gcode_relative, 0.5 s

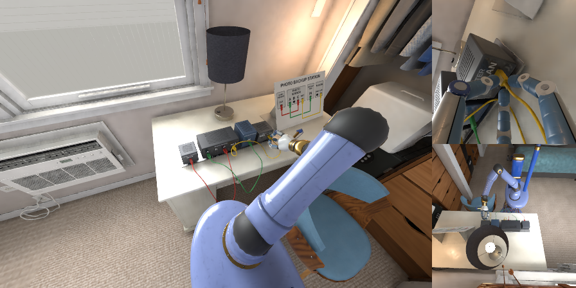R 445 -366 54, 84 2 -54, -54 -2 -84, 15, tips 0 -16 146, 14 8 146, -13 8 146. Base. Camera 14 125 654, 63 -22 -75, -33 -95 0

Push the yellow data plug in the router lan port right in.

G91 G1 X-3.2 Y0.0 Z5.7 A0.0 B0.0 C0.0 S24.4
M100 (index) 0.4 -0.3 -0.1
M100 (base) -0.2 0.0 0.0
